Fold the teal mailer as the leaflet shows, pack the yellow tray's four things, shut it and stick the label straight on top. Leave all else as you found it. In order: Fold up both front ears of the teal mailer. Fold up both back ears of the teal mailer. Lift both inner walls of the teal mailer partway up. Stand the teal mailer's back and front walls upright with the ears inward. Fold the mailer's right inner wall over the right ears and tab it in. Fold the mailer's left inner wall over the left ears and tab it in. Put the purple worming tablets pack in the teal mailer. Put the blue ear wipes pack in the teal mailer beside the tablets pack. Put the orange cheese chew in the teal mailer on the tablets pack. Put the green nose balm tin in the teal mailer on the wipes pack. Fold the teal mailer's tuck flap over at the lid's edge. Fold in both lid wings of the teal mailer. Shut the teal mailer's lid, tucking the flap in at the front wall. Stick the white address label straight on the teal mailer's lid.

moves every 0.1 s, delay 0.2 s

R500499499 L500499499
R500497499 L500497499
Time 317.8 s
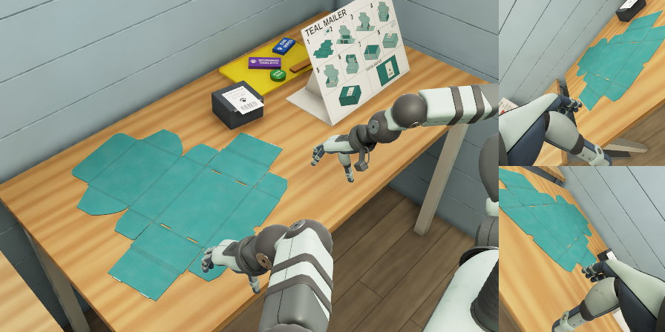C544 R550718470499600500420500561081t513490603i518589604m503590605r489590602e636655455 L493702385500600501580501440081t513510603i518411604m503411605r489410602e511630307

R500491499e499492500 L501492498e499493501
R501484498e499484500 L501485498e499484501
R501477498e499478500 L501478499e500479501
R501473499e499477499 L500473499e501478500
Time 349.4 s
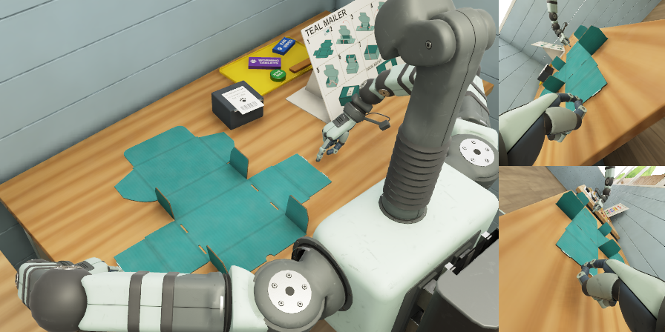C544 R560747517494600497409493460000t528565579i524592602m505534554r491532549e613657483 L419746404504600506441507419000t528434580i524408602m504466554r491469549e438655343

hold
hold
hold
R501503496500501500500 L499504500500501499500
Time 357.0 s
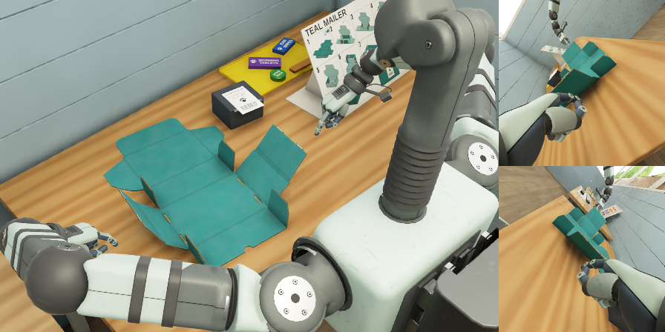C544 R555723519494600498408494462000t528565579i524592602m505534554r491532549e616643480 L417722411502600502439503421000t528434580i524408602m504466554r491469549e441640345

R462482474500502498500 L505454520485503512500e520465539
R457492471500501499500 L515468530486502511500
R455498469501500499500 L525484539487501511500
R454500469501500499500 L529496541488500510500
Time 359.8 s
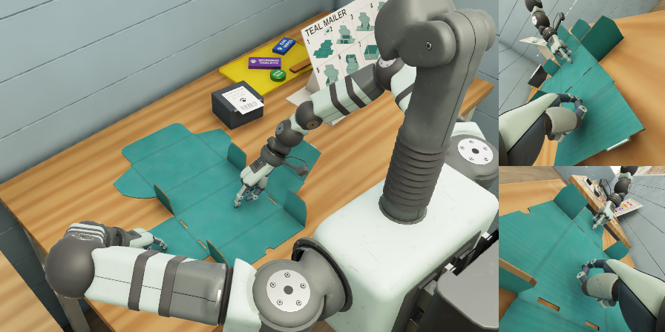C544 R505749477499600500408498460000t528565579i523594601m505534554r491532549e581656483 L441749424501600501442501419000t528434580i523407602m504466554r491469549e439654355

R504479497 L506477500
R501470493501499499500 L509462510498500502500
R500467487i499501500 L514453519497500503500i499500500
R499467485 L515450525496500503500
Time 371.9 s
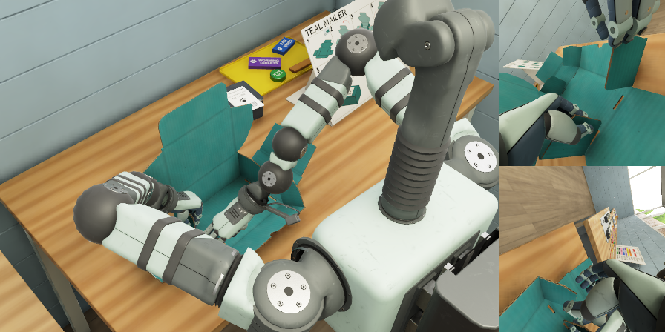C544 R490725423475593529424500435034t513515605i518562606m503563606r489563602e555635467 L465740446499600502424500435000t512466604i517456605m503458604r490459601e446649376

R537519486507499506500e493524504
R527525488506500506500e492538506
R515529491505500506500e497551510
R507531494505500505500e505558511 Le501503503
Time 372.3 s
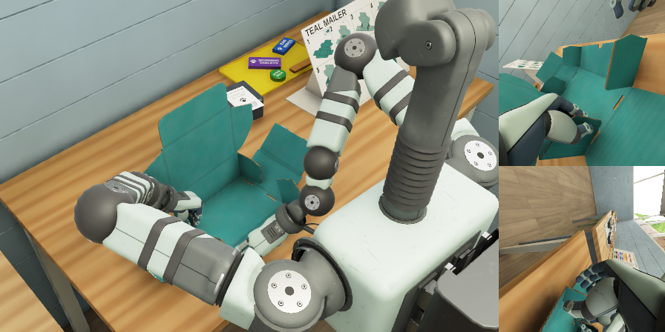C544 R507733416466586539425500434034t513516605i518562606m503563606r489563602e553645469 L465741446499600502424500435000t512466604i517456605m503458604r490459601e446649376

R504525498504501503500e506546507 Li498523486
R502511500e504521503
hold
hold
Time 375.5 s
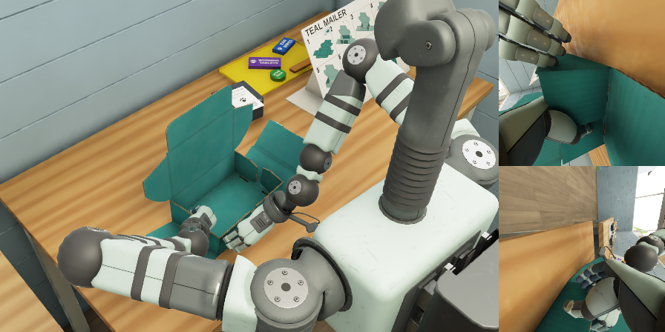C544 R502735435462586534433501425036t513515605i518563606m503564606r488566603e566640475 L465740446446566551432501427000t512466604i518457605m501457606r490457602e441659363

R542492542487499485500t500488500i500511500m500511500r502509499 L501506499t509464476m503511494
R541497545490500488500t500488500i500511500m500511500r501510500
R541500546492501490500t500488500i500511500m500511500r501510500e544497504
R541502545492502491500t500489499i500510499m500511500r500511500 L500505498
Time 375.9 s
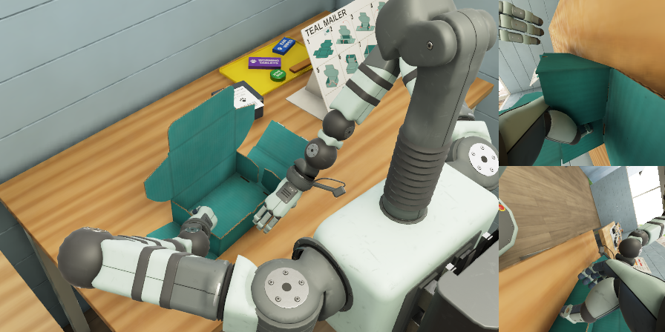C544 R521732451480597517435500424062t513502605i518577606m503577606r489578602e587631478 L465741446446566551432501427000t513466604i518457605m501458606r490458602e441659364

R542503546492502491500t500489497i500510497m500512498r500510499
R541503546493501492500t500489496i500510496m500512497r500511497 Lm503511493
R538502546494501492500t500488494i500512494m500512494r500511495
R537503546494503493500t501488493i500512493m500511493r500509495
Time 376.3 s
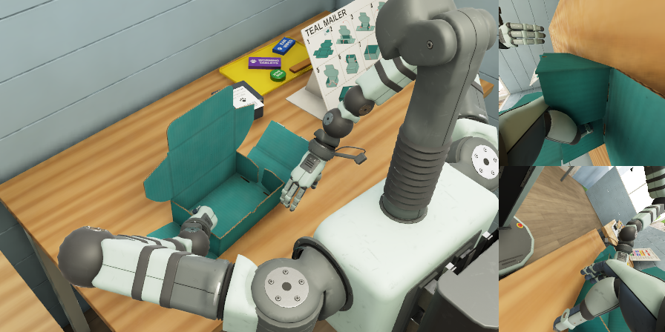C544 R537733468491599507433500426081t513491604i518588604m503589605r489589602e602631479 L465740446446566551432501427000t513466604i518457605m501458606r490458602e441659364

R532506549496506495500t498489493i500512492m501511492r500508495
R528510552498509498500t500489492i500512491m501511492r500509493
R525511554500510499500t500491492i500510492m500510493r500512491
R522511554500510500500i500506495r500509493
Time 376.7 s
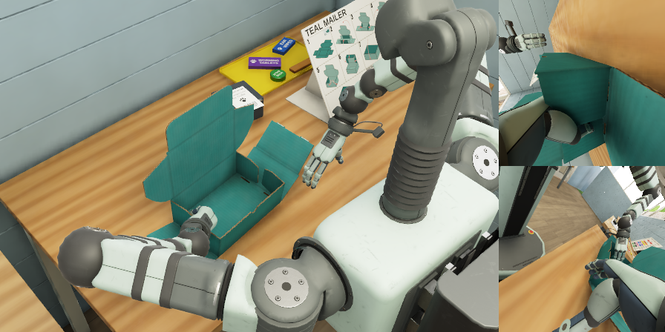C544 R553735489500600500429500430081t512476596i518602596m503603597r489600596e606636480 L465741446445566551432501427000t513466604i518457605m504457606r490458602e441659364

R508509549500508500500
R490507543501506500500m500501499
R468504536501502500500
R453501527501498500500
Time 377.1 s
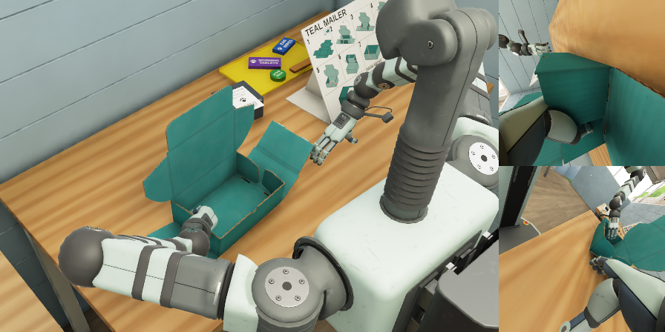C544 R559740512500600499420499439081t513469589i518610590m503611591r489611588e604647483 L466740446445566551432501427000t513466604i518457605m504457606r490458602e441659364

R456495511501496500500
R469490497501496500500
R484491494
hold
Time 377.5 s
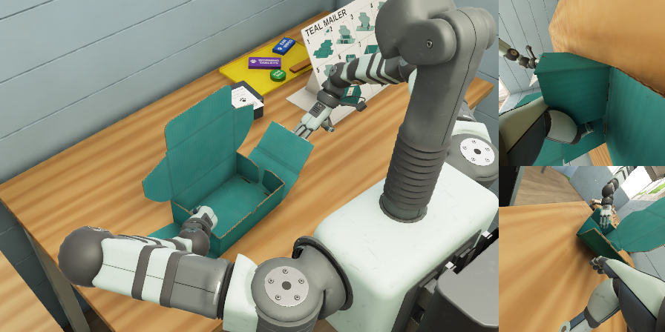C544 R543739521500600500422500437081t513469589i518610590m503611591r489611588e590654484 L465741446446566551432501427000t513466604i518457605m504457606r490458602e441659364

hold
hold
R493485487500498500500t500501502i500498502m500498502r500498502 L500504498
R485470475499496500500t500505505i500494505m500495505r500495504 L500503498
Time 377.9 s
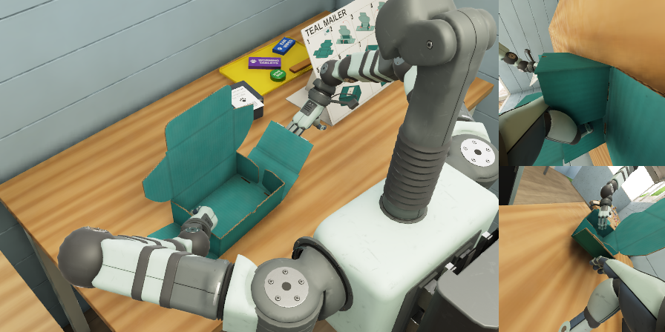C544 R540738520500600500423500436081t513469589i518610590m503611591r489611588e589653484 L466741446445566551432501427000t513466604i518457605m504457606r490458602e441659363

R479466472498494502500t500508507i500491507m500491507r500491507
R476471473496494504500t500511508i500489508m500489508r500489508
R473478474494493505500i500489507m500489507r500489508
R472483473493493506500t500506504i500489507m500489507r500489507
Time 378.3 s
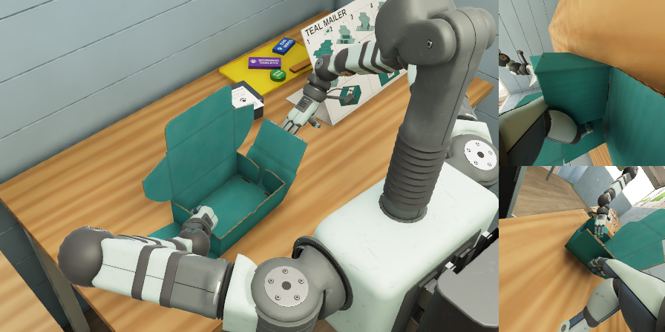C544 R533727511498600498427497431081t513474594i518603595m503604597r489604593e589643482 L466740446445566552432501427000t513466604i518457605m504457606r490458602e441659363

R472489471493494507500t500504502i500489506m500489505r500489505
R472493468493496507500t500505503i500489505m500489503r500488503e497509501 Lt508464477i498522487m500512492
R473499468493499506500t500506503i500488503m500489501r500488501e496514503
R476504471493500506500t500507503i500490501m500490500r500490500e496517503
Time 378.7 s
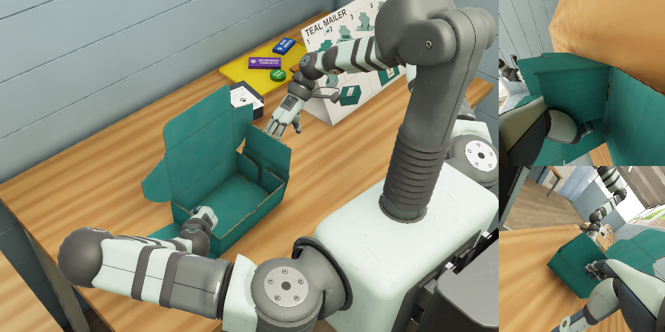C544 R519721497488598486435482426081t513483600i518589604m503588605r489589602e587644482 L466740446445566552432501427000t513466604i518457605m504457606r490458602e441660363

R484505480493500506500t500508503i500491500m500490500r500490500
R491504489493500506500t500509502i500493499m500490500r500490500
R493506492494500506500t500510501i500498499m500495500r500494500
R493510489495500505500t500509501i500497500m500496500r500495500
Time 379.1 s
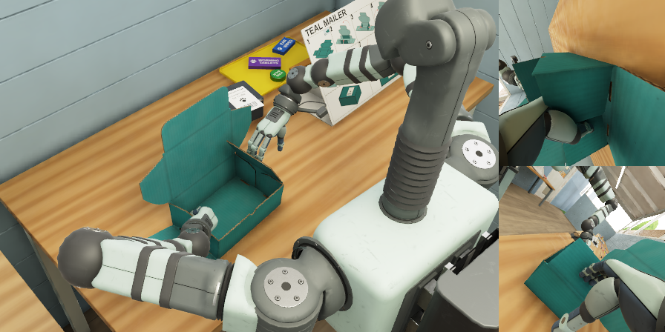C544 R511722488481596477437471428072t513491604i517575606m503576605r490577602e587650483 L466741446445566552432501427000t514466604i518456605m505458606r490459601e441660363

R492512488497500503500t500509500
R492511489t500505500
R493511490501500499500t500504500
R494510491502500498500t500504500
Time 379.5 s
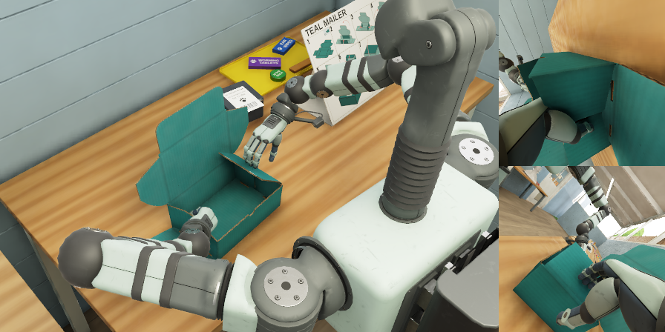C544 R508726484475593471439462430055t513502605i517569605m503569605r490571602e586656484 L465741446445566552432501427000t514465604i518455605m505458606r490459601e441660363

R495509492502500498500t500501500 Lt506465477i498524486m499512492r500502499
R497509494502500498500t500507500i500496500m500500501
R499506496t501515499i500491499m500497500
Rt501521498i500488499m500495500
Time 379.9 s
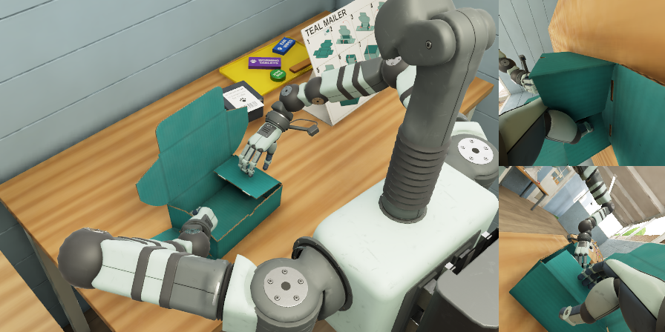C544 R505730481477594473439465429050t513506605i517569606m503568605r490571602e583656484 L465741446445566552432501427000t514465604i518455605m504458606r490459601e441660363

Rt500498500i500504500m500503501 Lt506466478m501513491
Rt499491500i500507500m500505501
Rt499489500i500509500m501506500
R500501499501500499500t500495500i500504500
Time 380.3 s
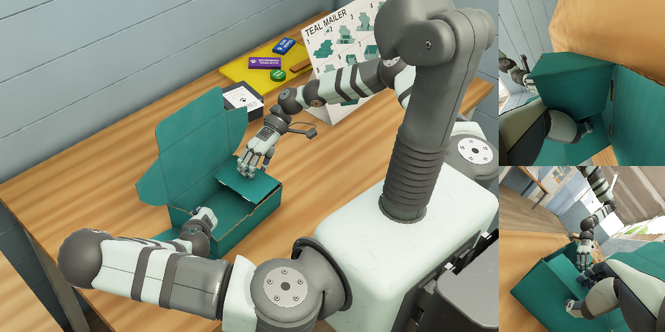C544 R505730481477594474438465429043t513513605i517567605m503569605r490571602e583656483 L465741446445566552432501427000t514465604i518455605m503458605r490458601e441660363

R501504497505500496500i500501500
R502507495509499493500i500499500
R501510495511499491500t500501500m500500501
R500511496511499490500
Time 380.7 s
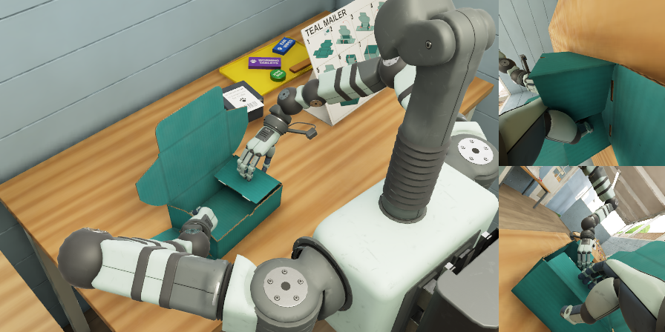C544 R505731480481596478437471428051t513508604i517571605m504572605r490571602e581653483 L465741446445566552432501427000t514465604i518455605m503458605r490458601e441660363

R500512497511500490500m500499501
R500513497511500490500i501500500
R500513498510500491500m499499500
R500512498509500492500m499499500
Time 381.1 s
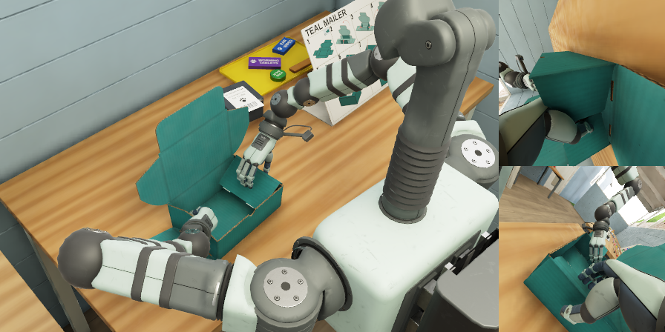C544 R505736480494600493435491424050t513508604i517570605m504572606r490571602e573647480 L466741446445566552432501427000t514465604i518456605m503458605r490458601e441660363

R500508499506500495500i500501501m499499500
Rm500499500
Rm500499500
Lt505466478m501514490
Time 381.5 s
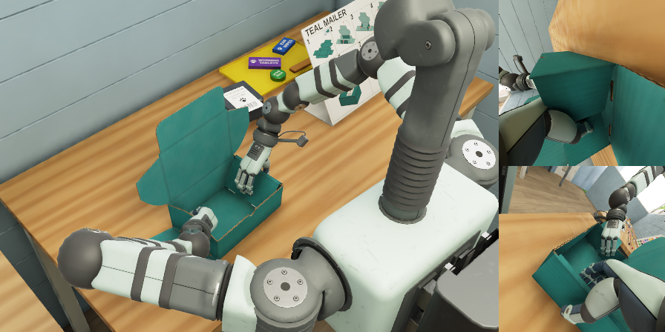C544 R505739479504600503435505424050t513508604i518570605m503571606r490571602e568645478 L465741446445566552432501427000t514465604i518456605m503458605r490458601e441660363

Rt500502500i500502500r500498500
R500501498t500505500r500495500
R500501496500501500500t500505500r500495500
Rt500505500i500502499r500495500
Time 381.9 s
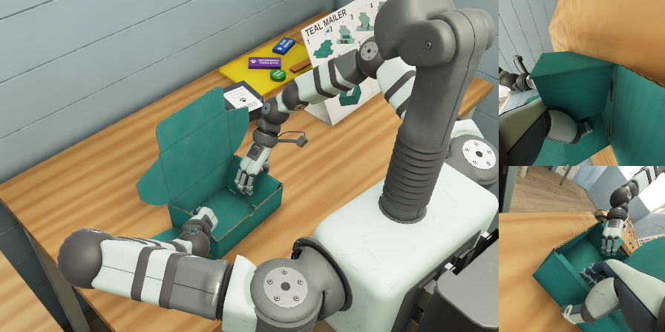C544 R505740480504600504435505424049t513509604i518571606m503570605r490570602e568645478 L466741446445566552432501427000t514465604i518456605m504458605r490458601e441660363

R502500500t500504500r500501500
R502500501t500506500i500498500m500498500r500499500
R502500501t500506499m500497499
R502500501t500506499i500496500m501495499
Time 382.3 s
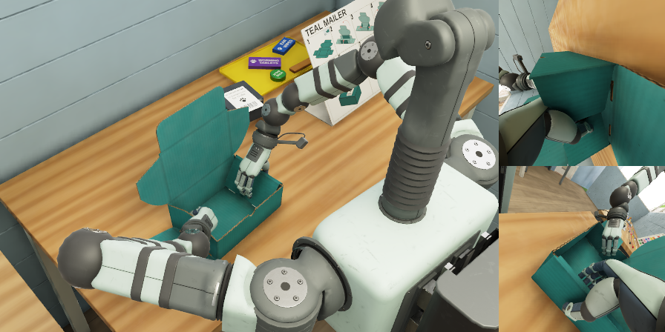C544 R505740479504600503434505425045t513514605i518573605m503570605r489567602e568645478 L466741446445566552432501427000t514465604i518456605m504458605r490458601e441660363

R502500501t500506499i500496500m501495499r500498500
R502501501t500506499i500496500m500494500r500497500
R502503501t500508499i500496500
R502504501t500509498i500495499m500493499r500497500
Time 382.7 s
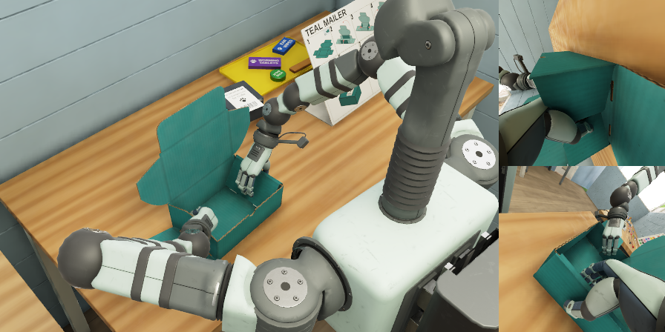C544 R506740480504600504434505425038t513518604i518569605m503568605r489566602e569645478 L466741446445566552432501427000t513465604i518456605m504458605r490458601e441660363

R502505501t500509499i500494500m500493499r500496499
R502504501499500501500t501510498i500494499m500492498r500498500 Lt504466479
R502503501498500503500t501511498i500494499r500498500
R502501501495500505500t501512498i499494499m500493499
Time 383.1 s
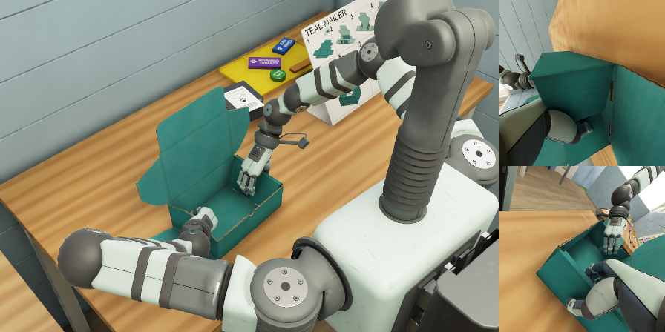C544 R506742480504600504434505425030t513522603i518565605m503564605r489563602e569646478 L466741446445566552432501427000t513465604i518456605m504458605r490458601e441660363

R502499502493500506500t501512497i499494499m500493498r500498500
R502498502492500507500t501512497i500494499m500493499r500498500
R502497501492500507500t501512497i500492499m501492498r500498500
R502497501496500503500t501512497i500492499m501491498r500498500
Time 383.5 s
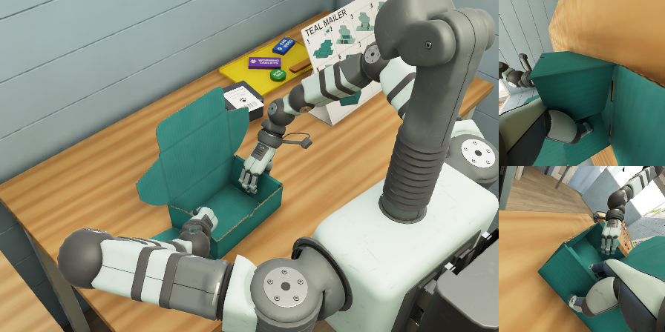C544 R507742481496600495435493425021t513528603i517561605m503561605r489561602e573651481 L466741446445566552432501427000t513466604i518456605m504458605r490458601e441660363

R501498500502500499500t501514496i500491498m501490497r500497500
R500499499506500495500t501515495i500489498m500489497
R500499499509500493500t501517494i500488497m500488496r500497499e489489495
R501500499510500492500t501518493r500496499
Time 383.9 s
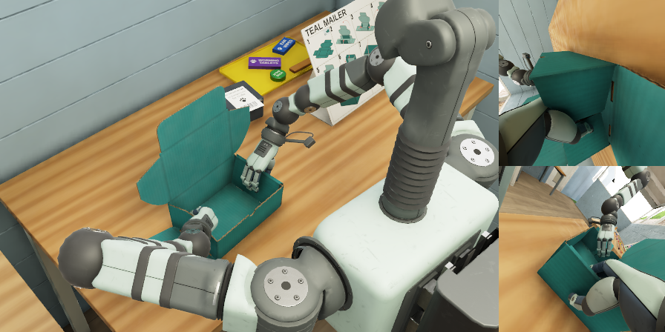C544 R508741482495600494435492425019t513528603i518560605m504560605r489560602e573650481 L466741446445565552432501427000t513466604i518456605m504458605r490458601e441660363

R501500499510500492500t502520492i499488497m500489496
R501500500508500492500t502521491
R501501500507500493500t502523491i499489497m500490497
R501500499507500494500t502523490i500489497m501490497r500499500
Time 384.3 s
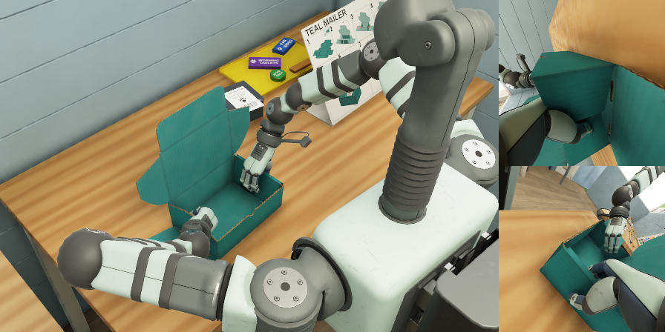C544 R507741482506600507435509425015t513529603i518556604m503556604r489556601e568645478 L466741446445566552432501427000t513466604i518456605m504458605r490458601e441660363

R501500499508500494500t502524489i500489497m501490497r500498500
R500500498508500493500t503524488i500489497m501491497
R499500498508500493500t503525487m500491497r500498500
R499499497505500496500t503524487i499489496m500491497r500497500
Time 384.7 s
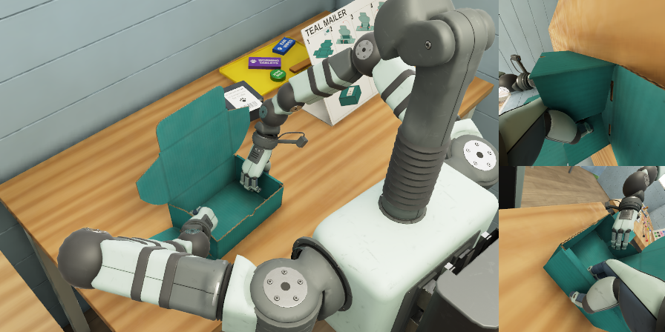C544 R508741482517597519436525427005t513534603i518551603m504552603r489554601e562641474 L466741446445566552432501427000t513466604i518456605m504458605r490458602e441660363

Rt503526486i499489496m500490497
Rt503528485i499488496r500497500 Lm501515489
Rt504529483i500488495m501489496r500497499
Rt504530483i500487495
